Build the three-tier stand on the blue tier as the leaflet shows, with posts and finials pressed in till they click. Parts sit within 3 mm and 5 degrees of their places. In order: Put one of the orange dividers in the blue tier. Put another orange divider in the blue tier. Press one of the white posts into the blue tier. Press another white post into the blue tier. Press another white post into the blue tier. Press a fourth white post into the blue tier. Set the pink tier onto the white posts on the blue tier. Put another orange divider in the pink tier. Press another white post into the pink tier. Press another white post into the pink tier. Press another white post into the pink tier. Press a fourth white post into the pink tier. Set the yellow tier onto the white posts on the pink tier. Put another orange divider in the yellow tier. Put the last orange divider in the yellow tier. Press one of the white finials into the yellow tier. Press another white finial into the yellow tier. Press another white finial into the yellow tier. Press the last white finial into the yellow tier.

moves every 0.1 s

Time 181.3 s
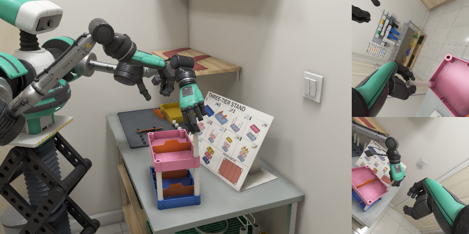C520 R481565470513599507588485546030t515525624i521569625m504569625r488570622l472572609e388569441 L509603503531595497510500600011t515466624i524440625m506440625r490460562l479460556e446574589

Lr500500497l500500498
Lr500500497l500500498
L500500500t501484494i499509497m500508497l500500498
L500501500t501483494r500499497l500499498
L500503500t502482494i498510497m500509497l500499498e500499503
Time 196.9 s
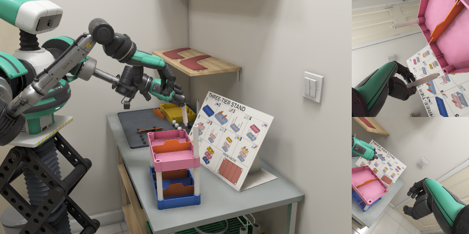C520 R481565470513599507588485546030t515525624i521569625m504569625r488570622l472572609e388569441 L498598559567548556437497578012t515468624i524442625m506440625r490458558l478459553e439600629

hold
L500500500
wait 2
L499500500499500502500
L499501500498500503500
L499502499498500505500i499503499m500505498
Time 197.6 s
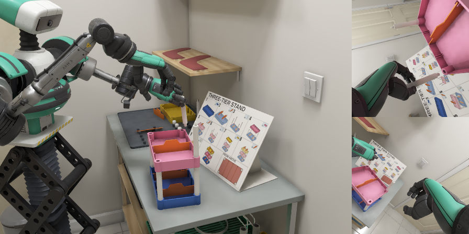C520 R481565470513599507588485546030t515525624i521569625m504569625r488570622l472572609e388569441 L498598559566550556437496578012t515468624i524442625m506440625r490458558l478459553e438600629

L499503499497500507500
L499502499497500507500
L499502500498500505500
hold
hold
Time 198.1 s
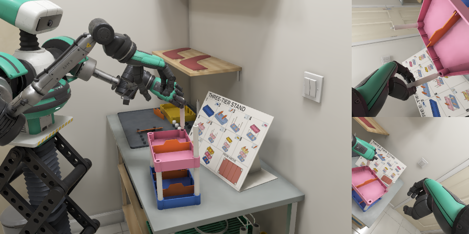C520 R481565470513599507588485546030t515525624i521569625m504569625r488570622l472572609e388569441 L498600559562558554438494578011t515468624i523443625m506441625r490458558l478459553e438600628

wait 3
L500500500500500501500
hold
L500501500
L500502501499500501500
L500503501
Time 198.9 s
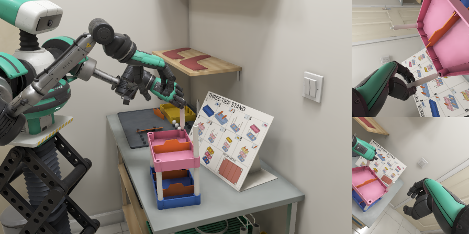C520 R481565470513599507588485546030t515525624i521569625m504569625r488570622l472572609e388569441 L498601559561559554438493578011t515468624i523443625m506441625r490458558l478459553e438601628

L500503500500500500500t499494498i500501499
L499504500
L499505500
hold
hold
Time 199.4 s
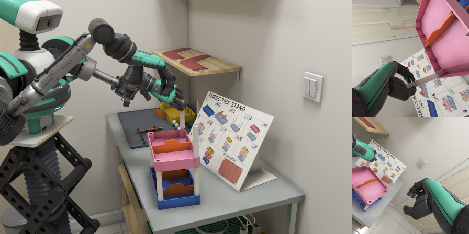C520 R481565470513599507588485546030t515525624i521569625m504569625r488570622l472572609e388569441 L498603559561559554438493578011t515468624i523443624m506441625r490458558l478459553e438601628

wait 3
L500501500
L500504500t499495499i500501500m500504498
L500505500t500498500m500501500
L500504500t500501500i500499500m500499500
L500502500t500501500i500498500m500498500
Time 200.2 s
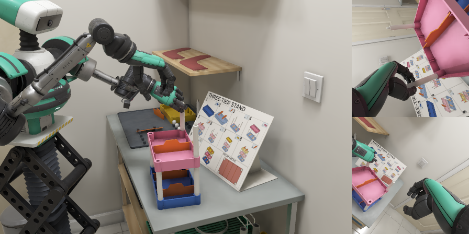C520 R481565470513599507588485546030t515525624i521569625m504569625r488570622l472572609e388569441 L498604559561559554438493578013t515469624i523443625m507440625r490458558l478459553e437602629

L500501500499500501500t500502500i500497500m500498500
L500499501497500503500t500502500i500497500m500498500
L500498502494500507500t500506500i500493500m500493500r500500501l500500501e501498502
L501497502491500510500t500504500i500493501r500501504l500500502
L502496502488499512500t500503500i500494501r500501504l501502505
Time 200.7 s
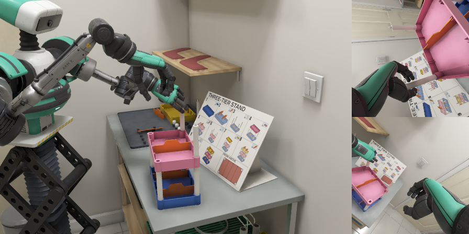C520 R481565470513599507588485546030t515525624i521569625m504569625r488570622l472572609e388569441 L498604559555568549438494579025t515474624i523435625m507433625r490458559l478459554e437602629

L502497503487499514500i500496500r500500504
L502497503488499514500i500498500m500499500r499500503l500501502
L502497503488500514500r500500502l500500502
L502497502487500514500r500500502
L502497503487499514500r500500502
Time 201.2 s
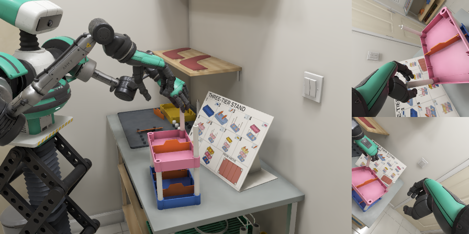C520 R481565470513599507588485546030t515525624i521569625m504569625r488570622l472572609e388569441 L498604560536588532439496579028t515475624i523431625m507431625r490459564l478461558e437603629

L502497503487499514500l501500501
L502497503488499513500r500501501
L502498503488499513500
L502498503488499514500
L502498503488500514500
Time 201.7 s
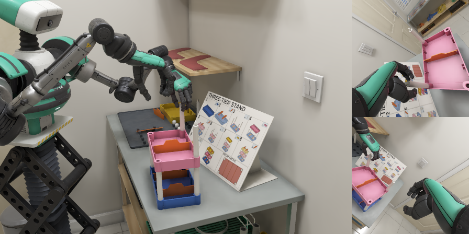C520 R481565470513599507588485546030t515525624i521569625m504569625r488570622l472572609e388569441 L498603560512599511438499578029t515475624i523431625m507431625r490460566l479461559e436604628

L502499503490500511500
L501499503492500508500
hold
hold
L500500500500499500500
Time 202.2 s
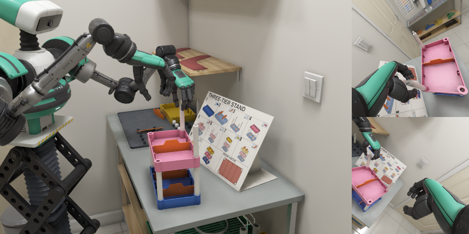C520 R481565470513599507588485546030t515525624i521569625m504569625r488570622l472572609e388569441 L499603561500600500438500579029t515475624i523431625m507431625r490460566l479461559e436604627

hold
L500500500500500500500
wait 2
Lt500495500i500504500m500504500
hold
Lt500495500i500505500m500504500
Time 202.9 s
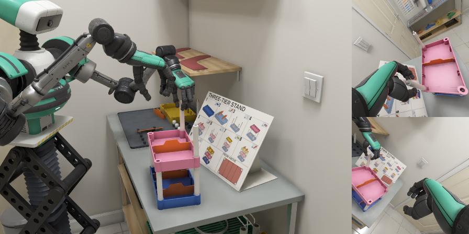C520 R481565470513599507588485546030t515525624i521569625m504569625r488570622l472572609e388569441 L499603561500600500438500578022t515472624i523434625m507434625r490460566l479461559e436604627

Lt500496500i500505500m500504500
Lt500496500i500505500m500504500
Lt500496500i500505500m500504500
Lt500496500i500505500m500505500
Lt500501500i500505500m500499500
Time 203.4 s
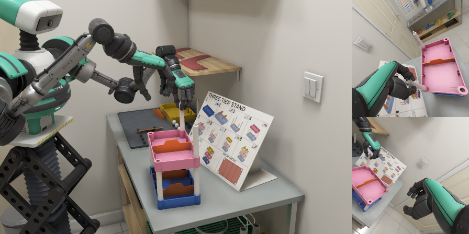C520 R481565470513599507588485546030t515525624i521569625m504569625r488570622l472572609e388569441 L499603561500600500438500578013t515467625i523441625m507438625r490460566l479461559e436604627

Li500506500m500499500
Lt500494498i500501499m500503499
Lt501488497i499501499m499506499r500500498l500500498
Lt501492498m499504499r500500497
Lt500493498i499503499m500505498l500500497
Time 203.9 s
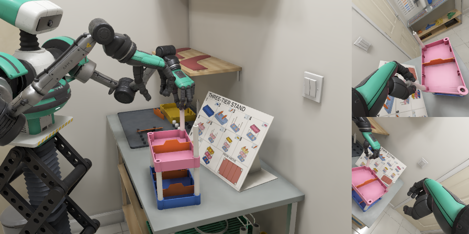C520 R481565470513599507588485546030t515525624i521569625m504569625r488570622l472572609e388569441 L499603561500600500438500578010t516466624i523443625m506438626r490460564l479461558e436604627

Lt500493498i500504498m500506497r500500497
Lt499492498r500500497l501500498
Ll501499498
Li499501500r500500497l501499498
Lt500496499m500503499r500500499l500500499
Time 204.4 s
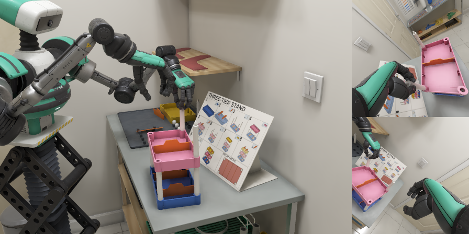C520 R481565470513599507588485546030t515525624i521569625m504569625r488570622l472572609e388569441 L499603561500600500438500578009t515466624i523445624m506439625r490460560l479460554e436604627

Lt501500500i500499500m500501500r500500501l500501501
Lt500501500m500499500
Lt500502500i501498500m500499500
Lt500502500i500498500m500498500
Lt500503500i500497500m500497500
